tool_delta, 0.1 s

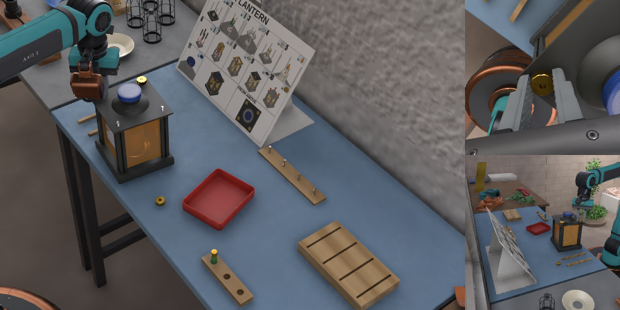R -283 1088 1306, 0 100 0, 100 0 -4, 23. Base. Camera 2105, 3 70 71, 100 -4 0

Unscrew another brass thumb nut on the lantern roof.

R500500500500500499478 B500500500
